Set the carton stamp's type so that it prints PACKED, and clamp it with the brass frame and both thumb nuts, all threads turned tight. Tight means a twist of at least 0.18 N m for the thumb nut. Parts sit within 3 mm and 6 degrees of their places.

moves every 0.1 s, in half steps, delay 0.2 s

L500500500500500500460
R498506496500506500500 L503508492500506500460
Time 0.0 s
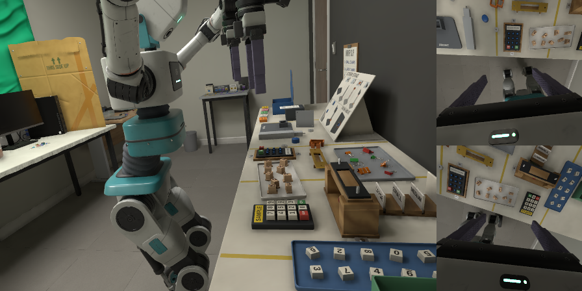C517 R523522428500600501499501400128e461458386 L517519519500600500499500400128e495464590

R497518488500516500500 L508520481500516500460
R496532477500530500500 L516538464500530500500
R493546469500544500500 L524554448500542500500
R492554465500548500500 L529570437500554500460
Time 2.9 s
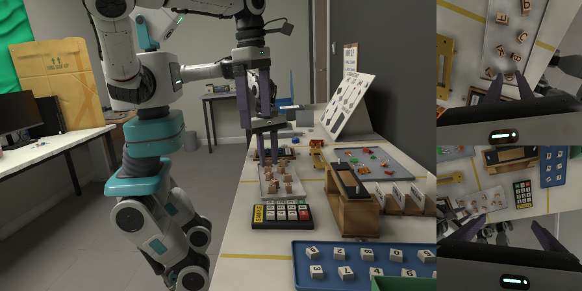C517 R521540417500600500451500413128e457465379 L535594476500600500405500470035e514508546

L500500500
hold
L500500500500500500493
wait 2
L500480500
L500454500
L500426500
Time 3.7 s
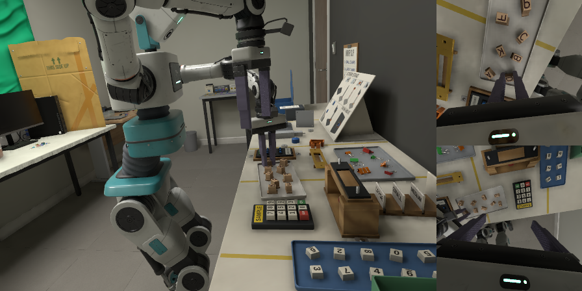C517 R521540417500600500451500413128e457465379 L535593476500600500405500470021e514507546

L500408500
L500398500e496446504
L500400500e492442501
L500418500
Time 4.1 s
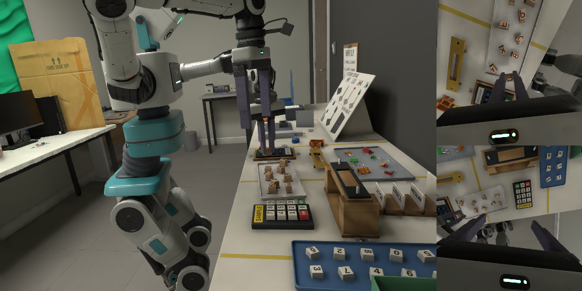C517 R521540417500600500451500413128e457465379 L535576476500600500405500470021e514497548

L498442500
L500468500
hold
hold
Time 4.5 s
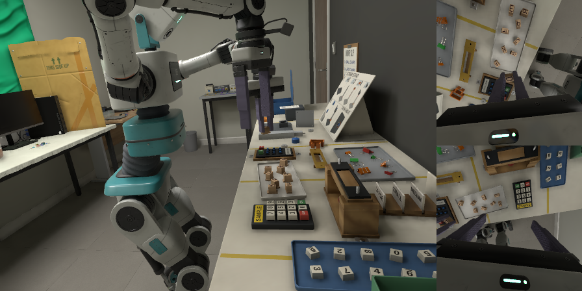C517 R521540417500600500451500413128e457464379 L535560476500600500405500470021e513490548

hold
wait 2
B500500495
B499500486
B498500476
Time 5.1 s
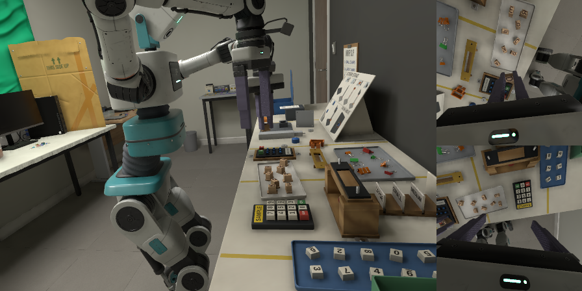C517 R520540417500600500451500413128e456464379 L535560475500600500404500471021e513490547

R498500498 L498500498 B497500467
B496500458
R498500498 B496500450
B495500443
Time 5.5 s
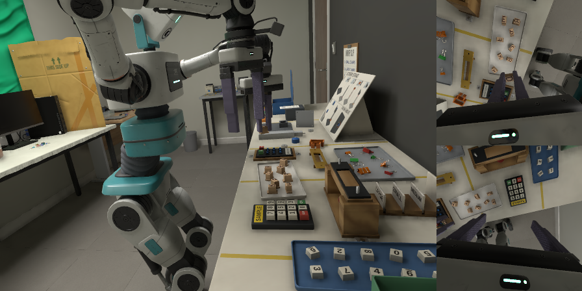C517 R511540408500600500443500418128e443465376 L531560465500600500402500480021e516490538

R498500500 B495501436
B494501430
L498500498 B494500426
B494500423
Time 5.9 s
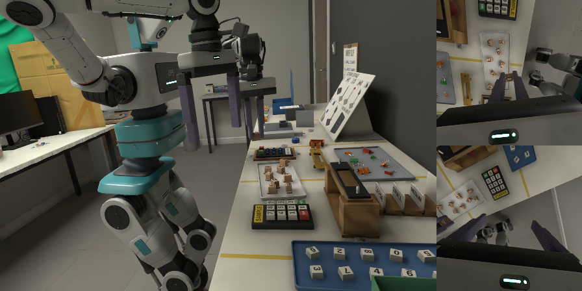C517 R489540394500600500428500431128e416465376 L520560446500600500400500499021e519490521

B494501421
B493501421
L500498502498502500500 B493500421
R498500500 L500498500 B494500422
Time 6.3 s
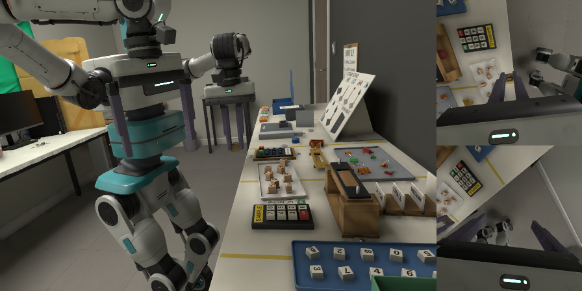C517 R459540382500600500414500450128e384465382 L501560425500600501403500523021e518490498

B494500425
B494501430
B495501435
B495500441
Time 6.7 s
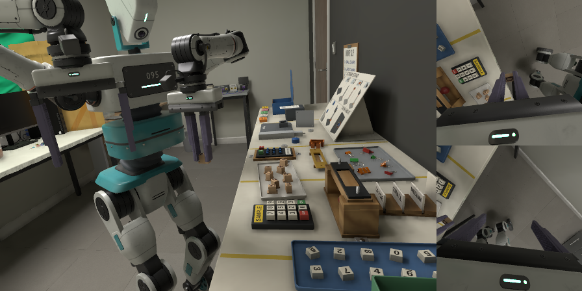C517 R424540378500600500404500473128e355465394 L476560409500600500412500548021e512490477

R502500498 L502502500 B496500448
B497500456
B497500464
R502500500 L502500500500498500500 B498500473
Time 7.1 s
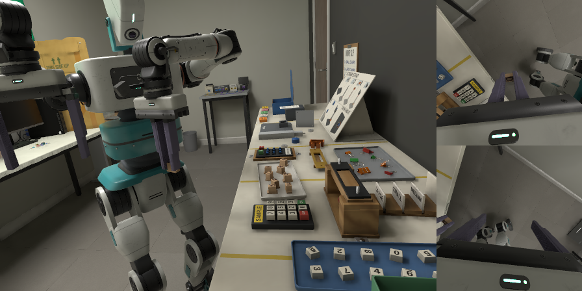C517 R406540379500600500401500487128e337465407 L461560403500600500419500559021e506490463

R502500500 B499500483
R504500500 L504500500
L504500500 B506500507
B518501522
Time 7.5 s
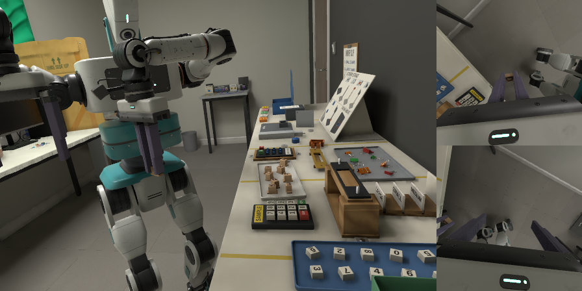C517 R399540380500600500400500492128e332465412 L456560401500600500422500563021e503490459

B533501537
R507502495 B545502549
L504502498 B554503559
B559503566
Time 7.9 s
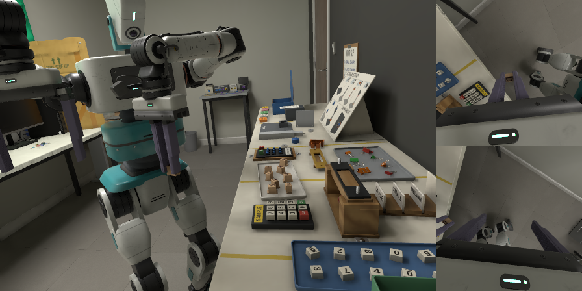C517 R419540369500600500402500482128e349464394 L473560395500600500416500555021e515490458

B560503568
B557504565
R500500502 L500500502 B551503558
B543502548
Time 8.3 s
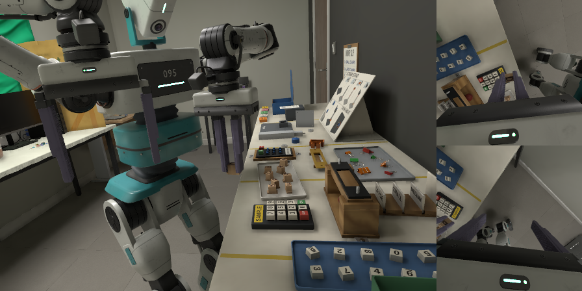C517 R469540351500600500408500461128e390464363 L515560389500600500406500535021e539490459

B531501535
L496498500 B517501519
R494498501
L494498499
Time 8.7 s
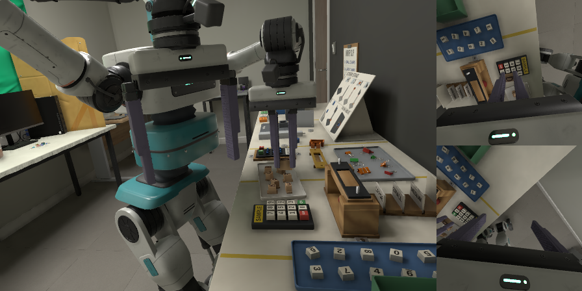C517 R490540347499600500412499453128e415464349 L533560389499600500403499526021e552490462

hold
hold
hold
hold
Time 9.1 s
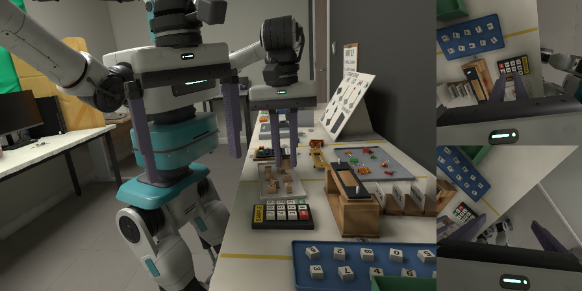C517 R488540347500600500412500453128e414464350 L532560389500600500404500527021e552490461

hold
L519502508
L542504519500498500500
L567504529500496500500
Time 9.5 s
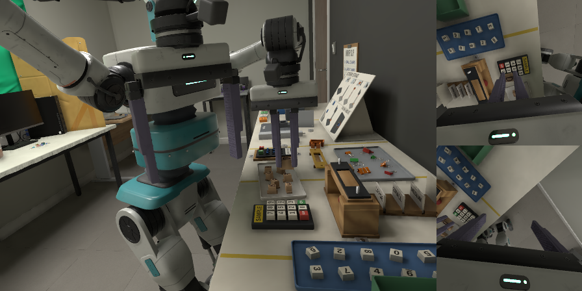C517 R488540347500600500412500453128e414464349 L533560389500600500404500527021e553491462

L584506537502494500500
L596508543502494500500e535506548
L602508543500494500500e533504550
L596510541e527504543
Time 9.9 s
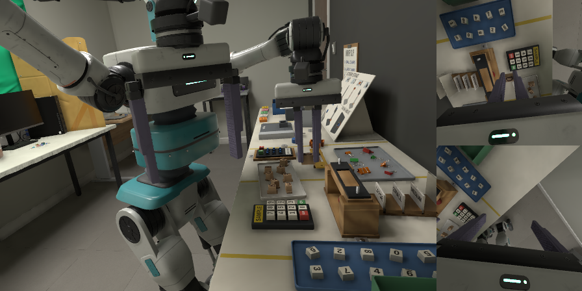C517 R488540347500600500412500453128e414464349 L554562398500600500403500522021e560492471

L584516537502496498500
L560518525502496498500
L533520514
L513514505
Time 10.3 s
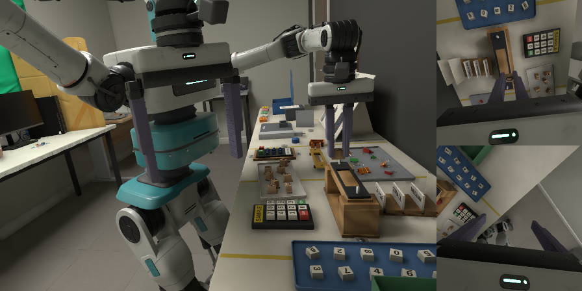C517 R489540347500600500412500453128e414464349 L569564405500600501402499520021e565494479

L504504502
hold
hold
hold
hold
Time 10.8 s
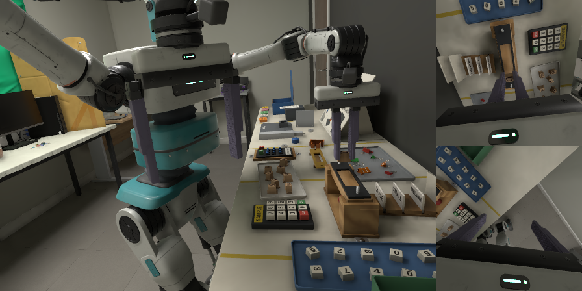C517 R488540347500600500412500453128e414464349 L571566405500600501402500519021e565495480

L500510500498500500500
L500520500
L502524500
L500522500
L500518500
L500514500
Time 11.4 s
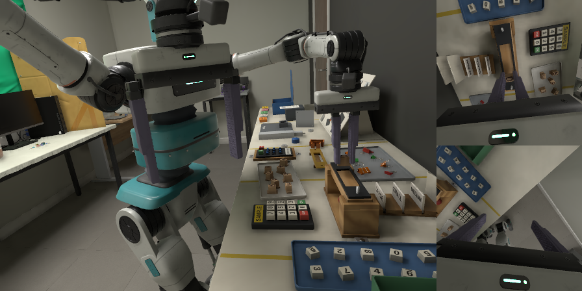C517 R488540347500600500412500453128e414464349 L571571405500600500402500520021e566498480

L502512502
L502508504
L500504502
L500502502500500500511
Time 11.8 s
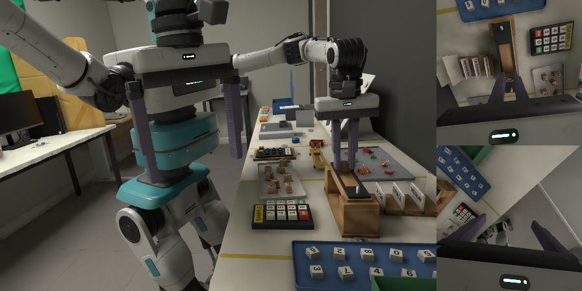C517 R488540347500600500412500453128e414464349 L571573406500600500402500519021e566499480

L500502502
L500502502
hold
L500502500
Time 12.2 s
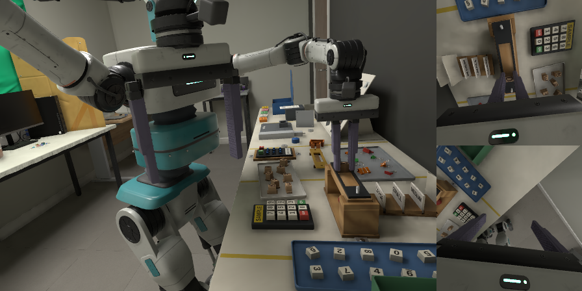C517 R488540347500600500412500453128e414464349 L571574406500600500402500519021e566499481

hold
hold
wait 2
L500480500500500500504
L498464502500496500500
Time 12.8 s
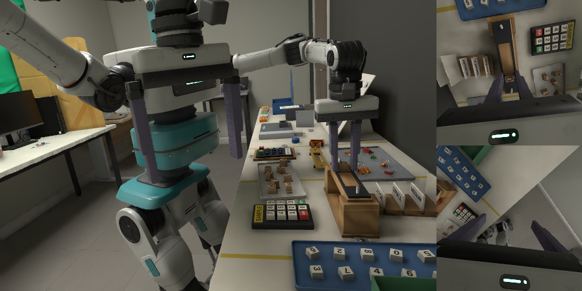C517 R488540347500600500412500453128e414464349 L571574406500600500402500519032e566499481

L489462507500482500500
L478470516500464500500e502474516
L465480524500442500500e505474527
L454488533500422500500e507476531
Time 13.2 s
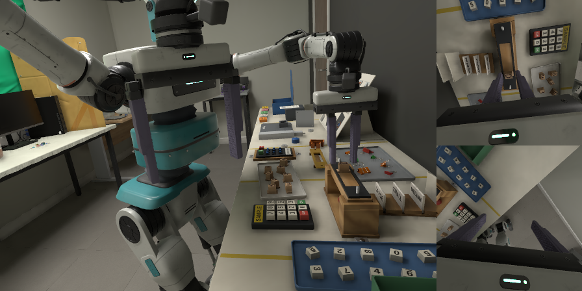C517 R488540347500600500412500453128e414465349 L569567407500600500401500510036e567495483

L448492537500412502500e507478531
L446496538500408502500e505478529
L446502538502408502500e502478522
L444506538502408502500
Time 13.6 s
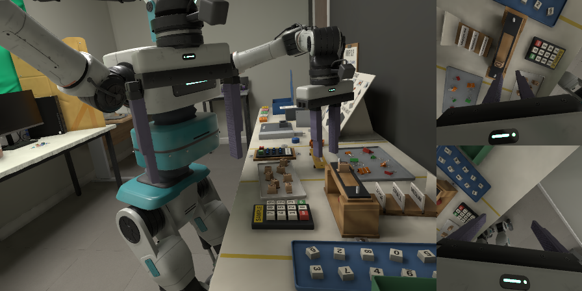C517 R488540347500600500412500453128e414464349 L559565414500600499412500453036e568490490

L446520538500408502500
L448540537500412500500
L459564528500430500500e504510502
L472580517500450502500e503522490
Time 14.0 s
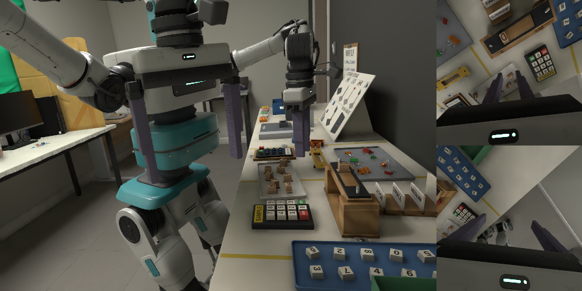C517 R488540347500600500412500453128e414465349 L547568423500600500461500408036e568487494

L485572510500474502500
L495550506500490502500
L500526500
L500508498500500500500
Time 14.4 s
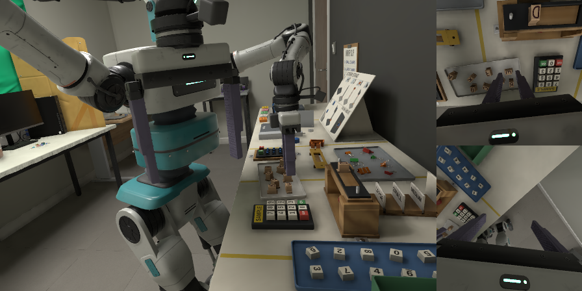C517 R488540347500600500412500453128e414465349 L542583426500600500492500400036e569492492

hold
hold
L502518502
L504534504500502500500
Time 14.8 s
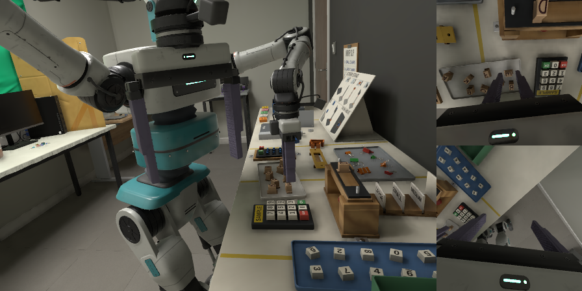C517 R488540347500600500412500453128e414464349 L542585426500600500492500400036e569493492

L504538502
L502532500500500500478
L500520500
L500508500
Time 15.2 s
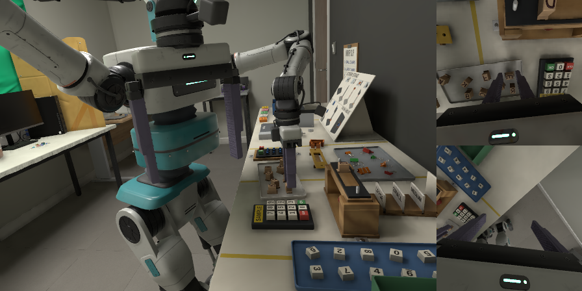C517 R488540347500600500412500453128e414464349 L542592427500600500492500400036e570497491

hold
hold
hold
hold
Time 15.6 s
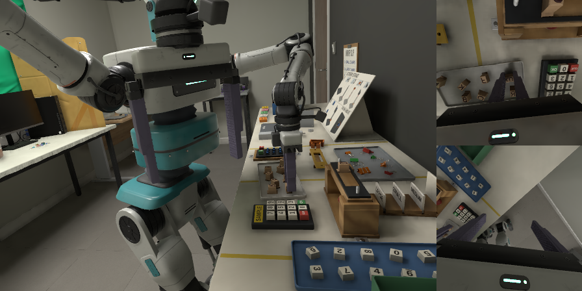C517 R488540347500600500412500453128e414464349 L542593427500600500492500400021e570498491

L500478500
L500450500500502500500
L502418496500506500500e493452509
L509398491500516500500
L522398480502538500500
